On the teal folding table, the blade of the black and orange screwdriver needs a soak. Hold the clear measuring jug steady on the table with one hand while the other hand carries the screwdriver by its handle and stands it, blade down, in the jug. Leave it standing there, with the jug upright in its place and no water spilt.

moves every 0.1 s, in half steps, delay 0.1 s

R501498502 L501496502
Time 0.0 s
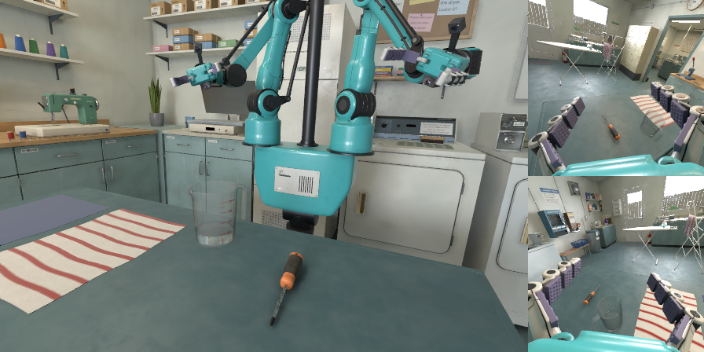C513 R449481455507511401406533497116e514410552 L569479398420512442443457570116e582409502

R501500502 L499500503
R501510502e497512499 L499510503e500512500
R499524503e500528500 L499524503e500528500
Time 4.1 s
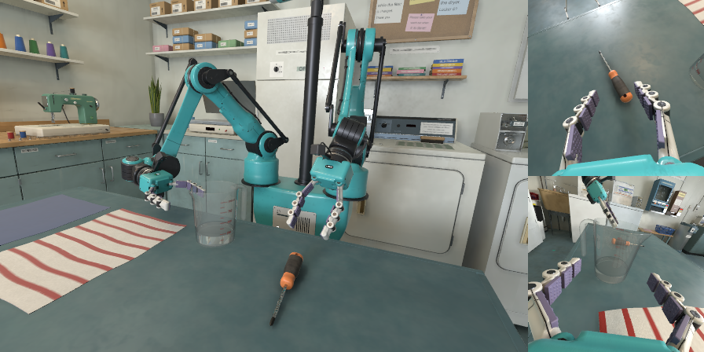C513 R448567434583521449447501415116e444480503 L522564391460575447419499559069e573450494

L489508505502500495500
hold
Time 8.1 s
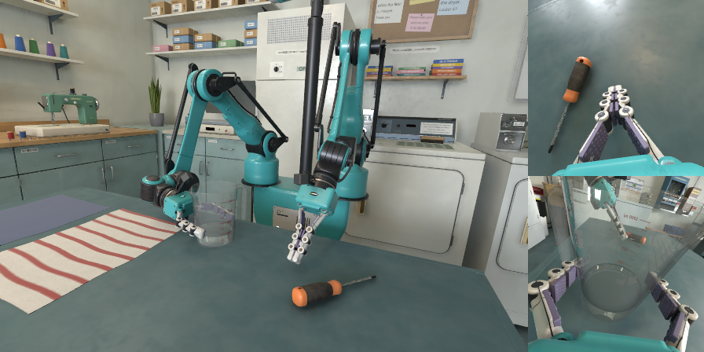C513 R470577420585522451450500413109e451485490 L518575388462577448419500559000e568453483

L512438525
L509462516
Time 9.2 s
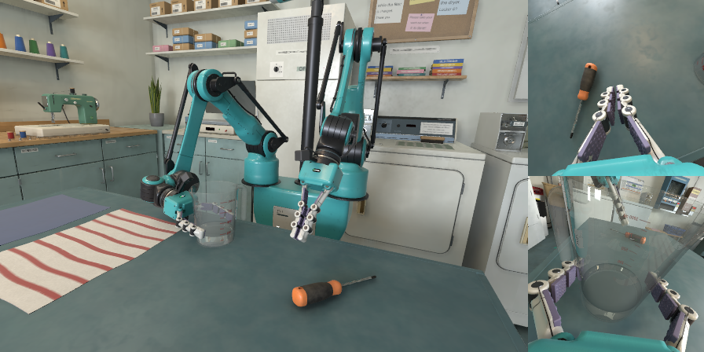C513 R470577420585522451450500413109e451485490 L519565388467583456422503563014e571451490

L498476416541526451523
L497476419541526451500
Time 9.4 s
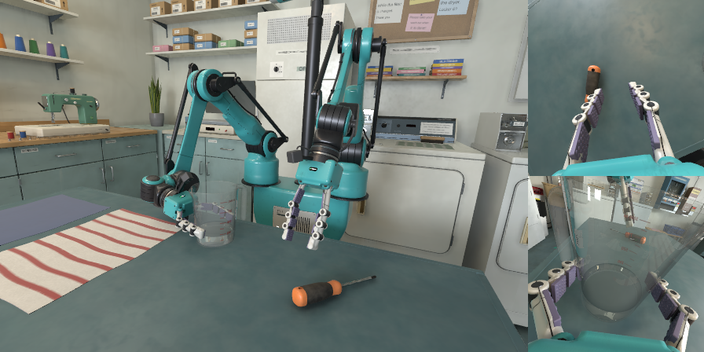C513 R470577420585522451450500413109e451485490 L519564379479593472430505571057e566455478

L497480424541526451500
L498490432541526451500
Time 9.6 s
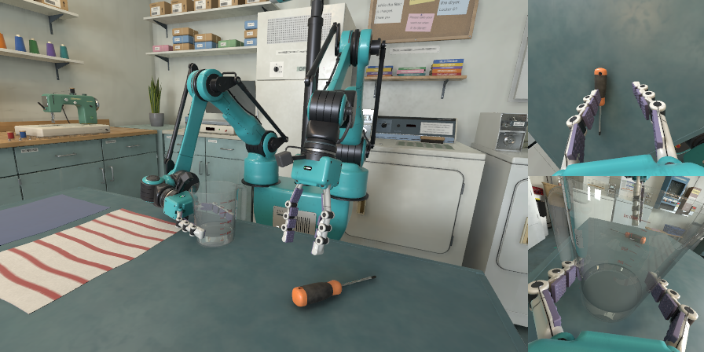C513 R470577420585522451450500413109e451485490 L518562373488598482435506575062e564457473

L500498442539526452500
L501508461534524456500
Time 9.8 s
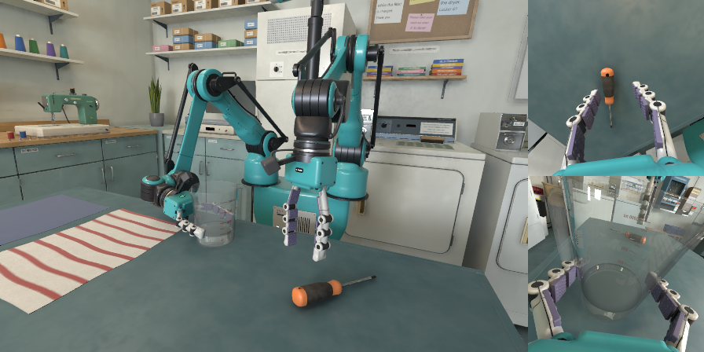C513 R470577420585522451450500413109e451485490 L518561367502600495442505581062e558464462

L503514475530520462500
L502516488523514471500
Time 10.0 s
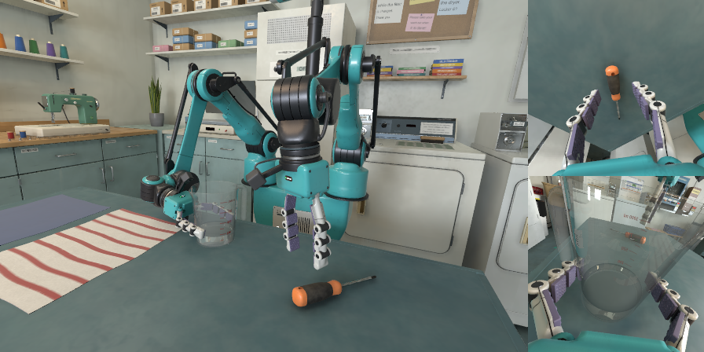C513 R470577420585522451450500413109e451485490 L518562362519598507450503587062e550477450

L502514495516510481500
L503508501509506490500
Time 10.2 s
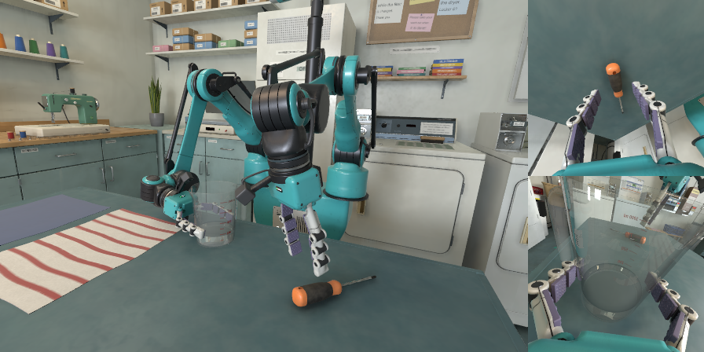C513 R470577420585522451450500413109e451485490 L518564361527595513454501589062e547483446

L503502501
hold
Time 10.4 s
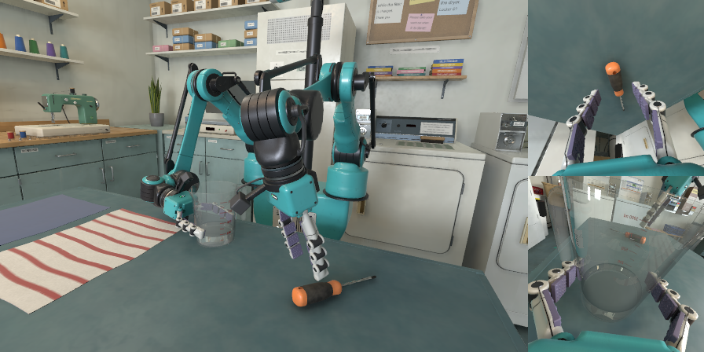C513 R470577420585522451450500413109e451485490 L518565361530594515456500590062e547484445

hold
L503520503500500500496
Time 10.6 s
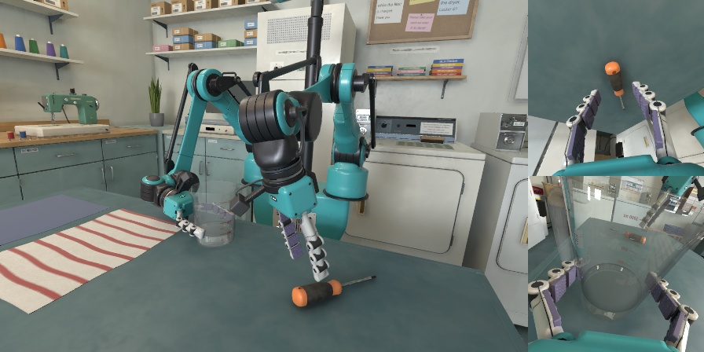C513 R470577420585522451450500413109e451485490 L518565361530594515456500590062e547484445

L506540504
L509556505
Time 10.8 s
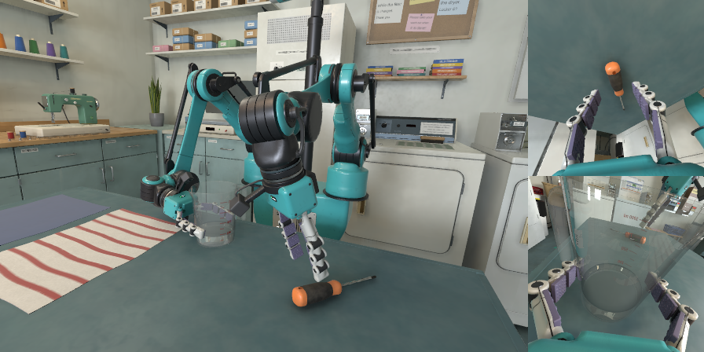C513 R470577420585522451450500413109e451485490 L518566361530594515456500590062e547484445

L509558505
L506554504
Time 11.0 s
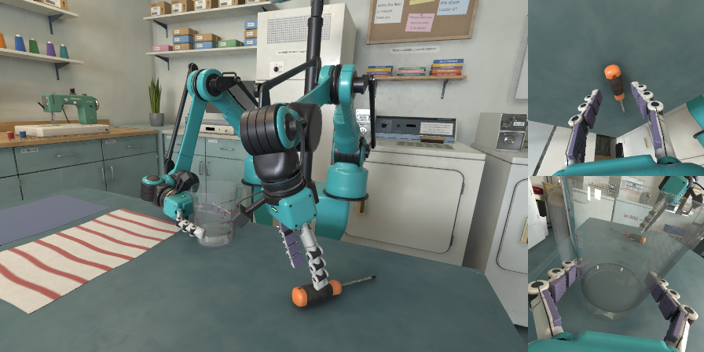C513 R470577420585522451450500413109e451485490 L519571361531594515456500590058e546485444

L506546504
L506536504
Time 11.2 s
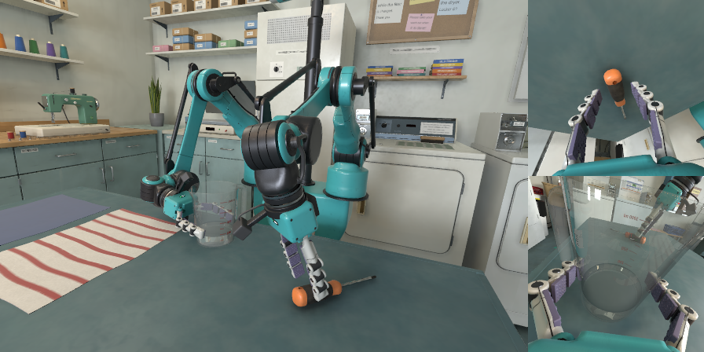C513 R470577420585522451450500413109e451485490 L519576362531594515456500590058e546486443

L505526502
L503514503
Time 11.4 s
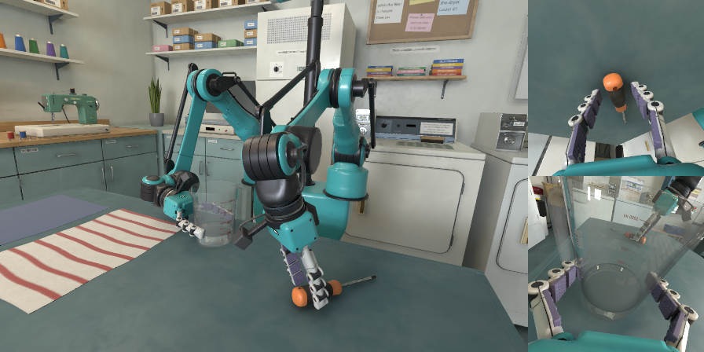C513 R470577420585522451450500413109e451485490 L520580362531594515456500590058e546487443

hold
L501500502
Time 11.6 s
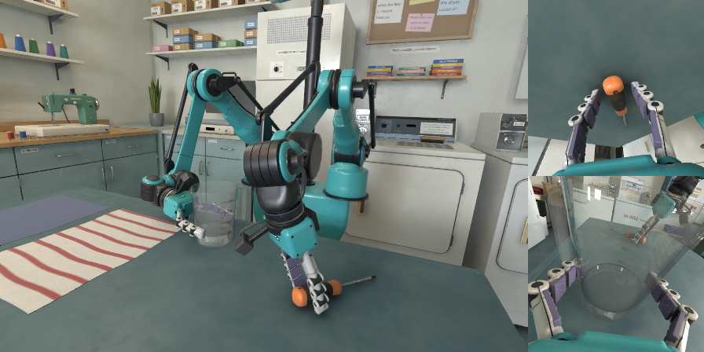C513 R470577420585522451450500413109e451485490 L520582362531594515456500590058e546488442

L501498502500502500460
L501498502500502500460
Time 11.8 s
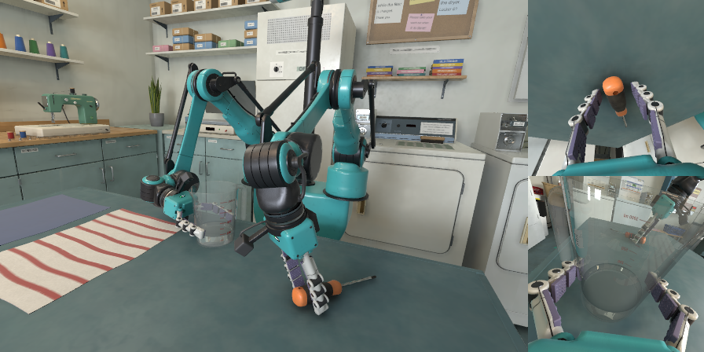C513 R470577420585522451450500413109e451485490 L520582362531594515456500590058e546488442

L501496502500500500460
hold
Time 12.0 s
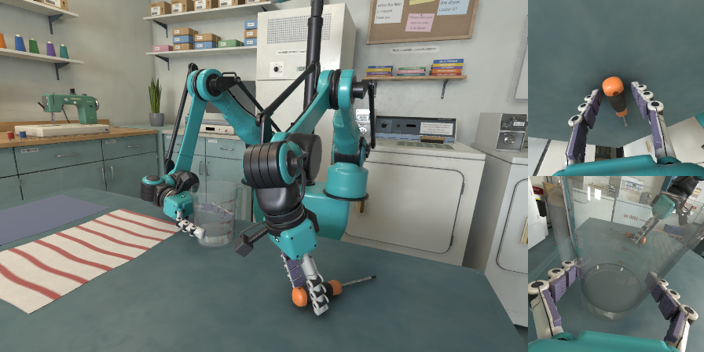C513 R470577420585522451450500413109e451485490 L520582362531594515457500590058e546488442

hold
L503498501500500500460
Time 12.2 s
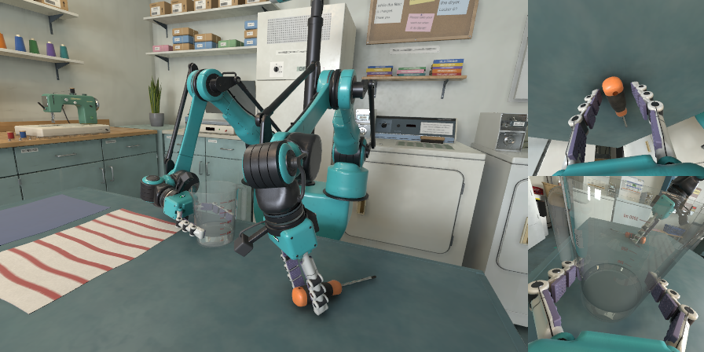C513 R470577420585522451450500413109e451485490 L520582362531594515456500590056e546488442

L503498501500500500462
hold
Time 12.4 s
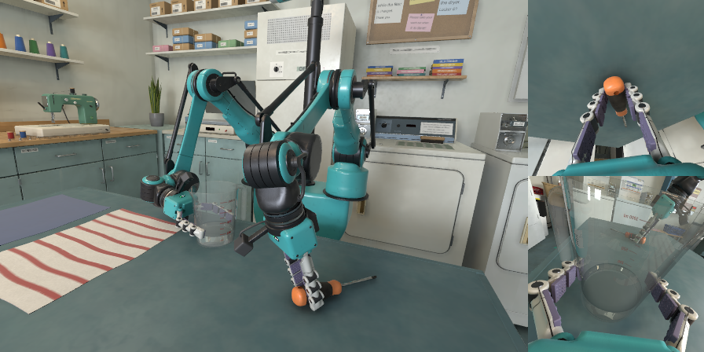C513 R470577420585522451450500413109e451485490 L520582362531594515456500590032e546488442

L503496501
L503486501
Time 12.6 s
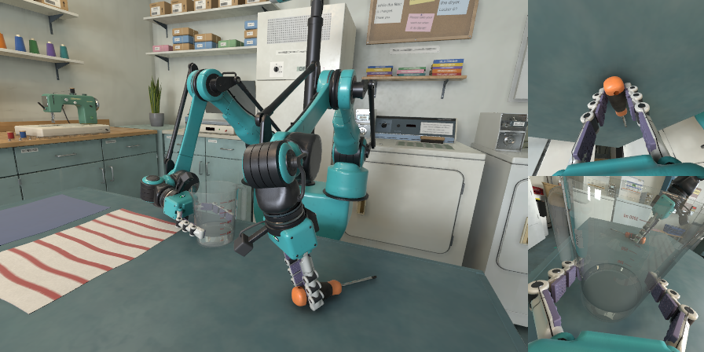C513 R470577420585522451450500413109e451485490 L520582362531594515456500590032e546488442

L503470501
L503448507
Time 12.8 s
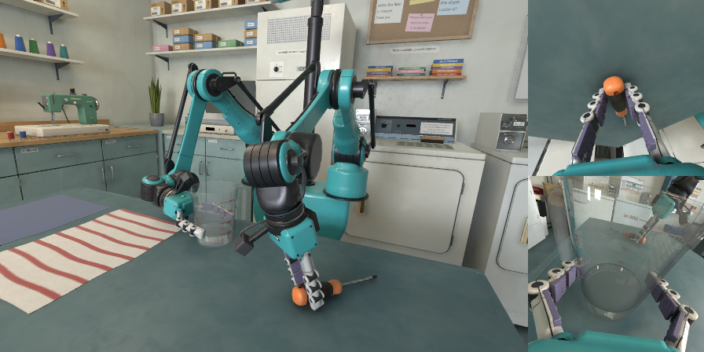C513 R470577420585522451450500413109e451485490 L520581362531594515456500590032e546488442

L506432515
L510424524
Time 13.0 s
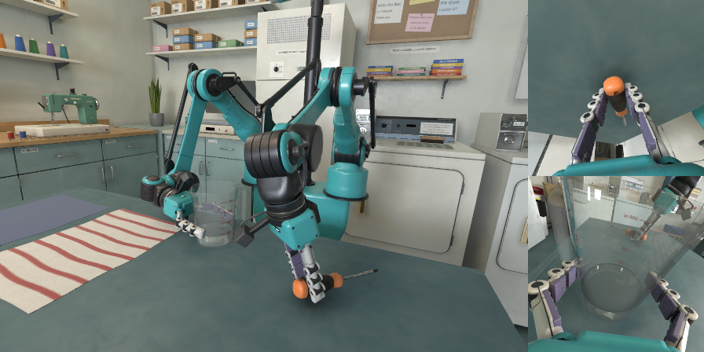C513 R470577420585522451450500413109e451485490 L520577362531594515456500590032e546486443

L511426528
L509448522
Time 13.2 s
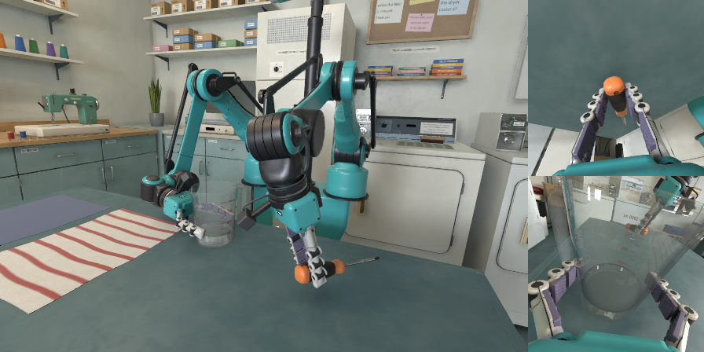C513 R470577420585522451450500413109e451485490 L521570364531594515456500590032e547483446

hold
hold
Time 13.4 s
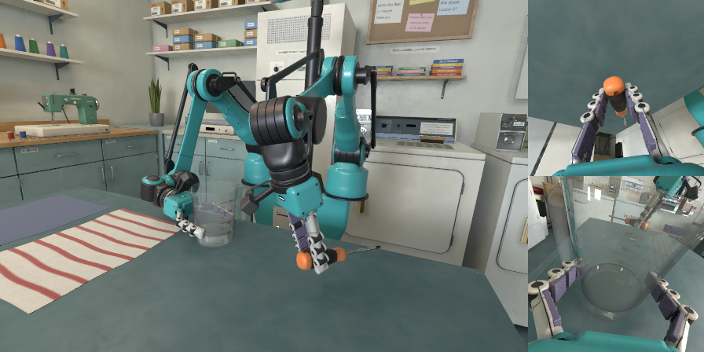C513 R470577420585522451450500413109e451485490 L522566366531594515456500590032e549479449

hold
L492474512
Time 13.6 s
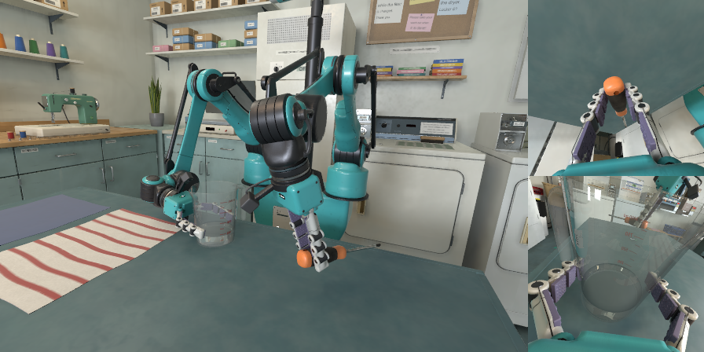C513 R470577420585522451450500413109e451485490 L522566366531594515456500590032e549479449

L481450523500502500500
L466422538500506506500
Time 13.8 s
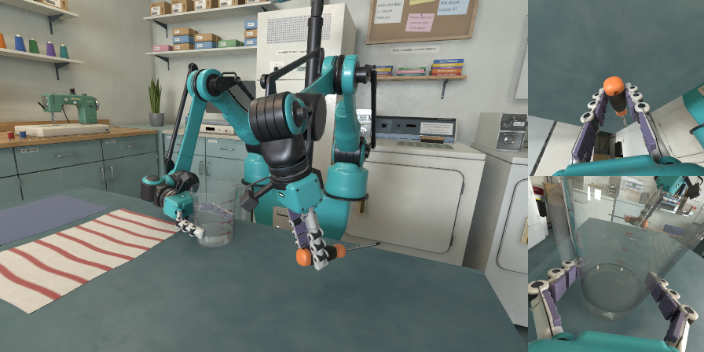C513 R470577420585522451450500413109e451485490 L521564367531594515456500590032e549478449

L455406549503510512500
L448398558507520523500
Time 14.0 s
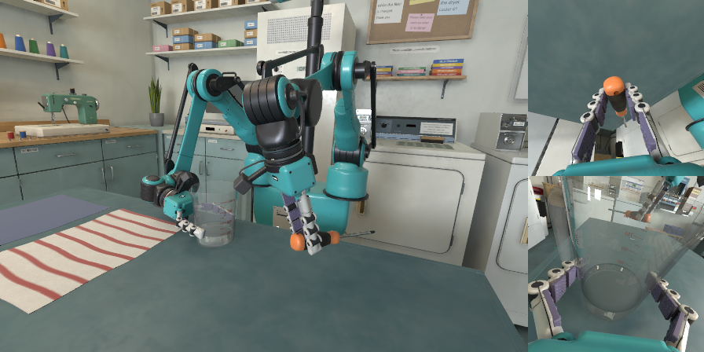C513 R470577420585522451450500413109e451485490 L518557370529594515458499591032e549476452

L443398562512528534500
L440400565512534540500
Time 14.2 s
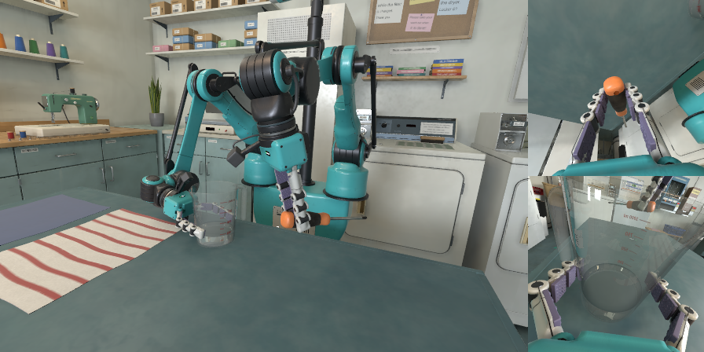C513 R470577420585522451450500413109e451485490 L512546377521596515467492594032e551469459

L438404566513534542500
L435406569511534543500
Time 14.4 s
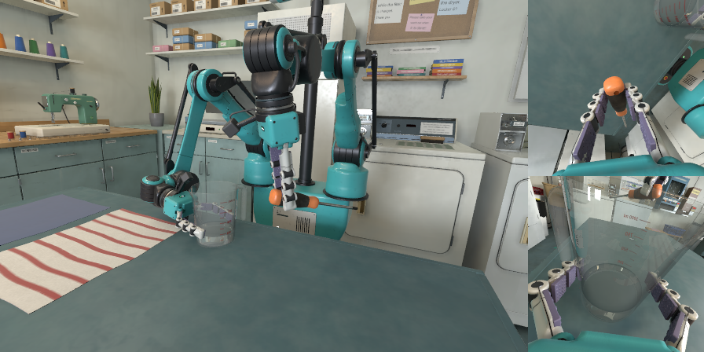C513 R470577420585522451450500413109e451485490 L506538382511598517478485596032e553465464

L434408570509534544500
L431410574509534544500
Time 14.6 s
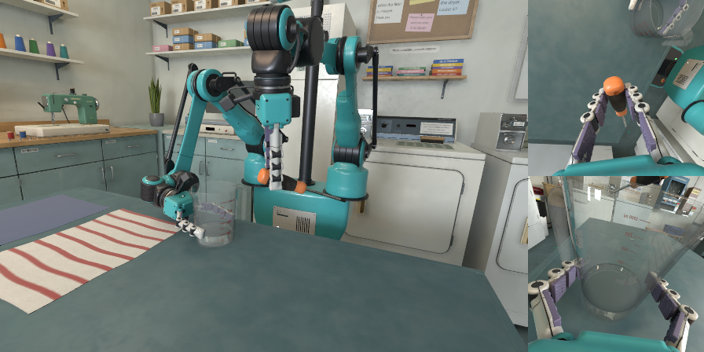C513 R470577420585522451450500413109e451485490 L500530388500598520490480598032e555462468

L429414574507532545500
L428416577505532545500
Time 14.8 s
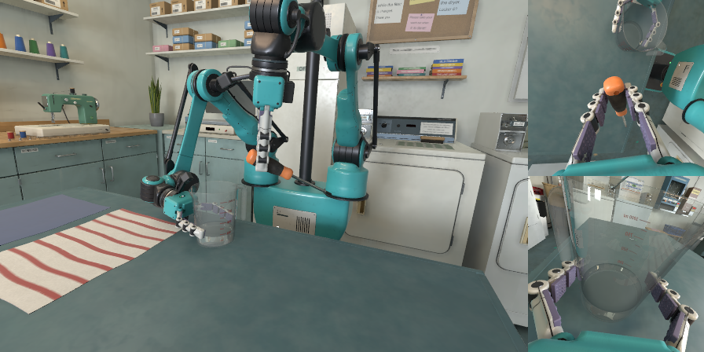C513 R470577420585522451450500413109e451485490 L496524393492597522500478598032e556461470

L428418577504532546500
L427422580504532548500
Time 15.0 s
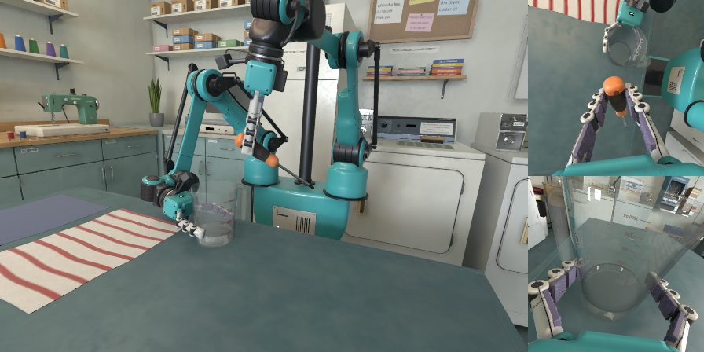C513 R470577420585522451450500413109e451485490 L489518400482595524512478597032e558458474

L423428581503532550500
L422434584503532555500
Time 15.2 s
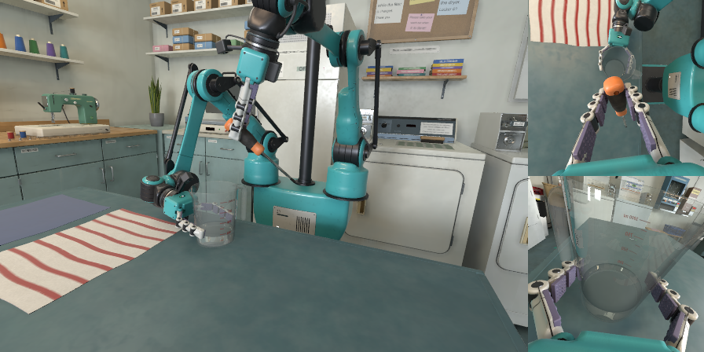C513 R470577420585522451450500413109e451485490 L481510408468591528527480594032e560456480

L422442584500532558500
L427454580499530561500
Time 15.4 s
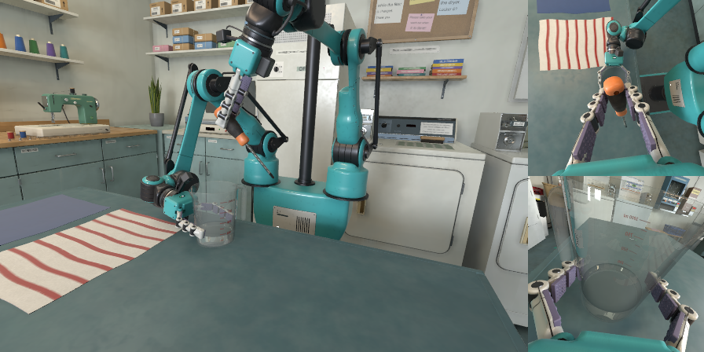C513 R470577420585522451450500413109e451485490 L474505415457584532539485591032e562454484

L431470574496528560500
L439496564498524553500
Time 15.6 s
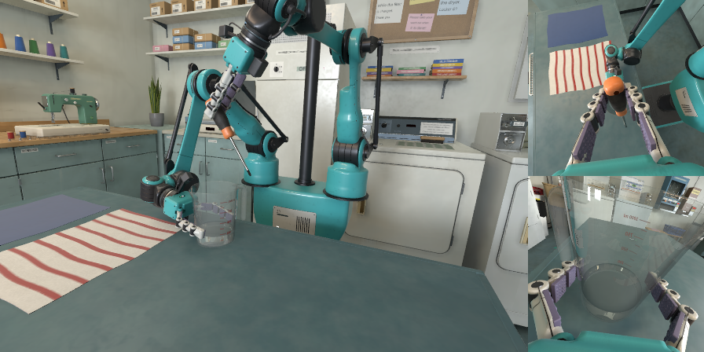C513 R470577420585522452450500413109e451485490 L468502422445576536549494587032e564453487

L450522553498518542500
L469556534500510526500
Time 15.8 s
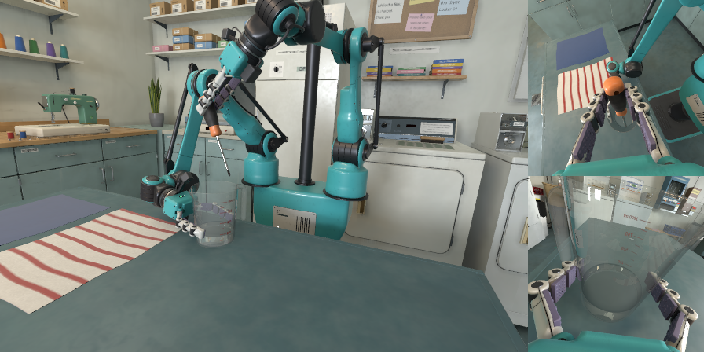C513 R470577420585522451450500413109e451485490 L463503427438568539554502584032e565452489

L485582517
L498596505500502504500
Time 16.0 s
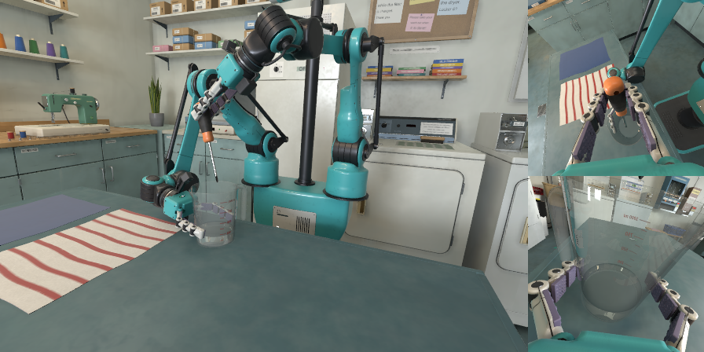C513 R470577420585522451450500413109e451485490 L461507429435565540555504583032e565452489

L503602501
L504600500
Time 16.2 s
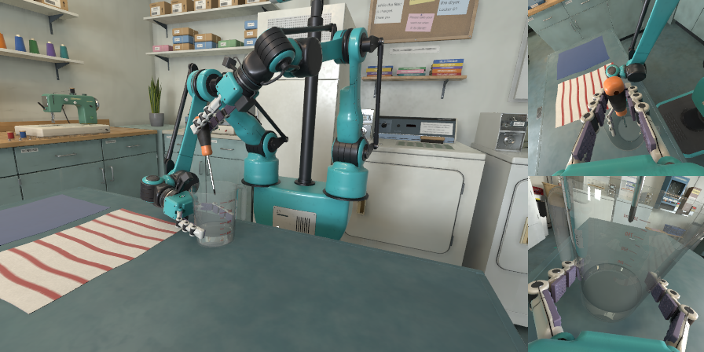C513 R470577420585522451450500413109e451485490 L460519429434564540556505583032e564453487

L503596503
L503586501
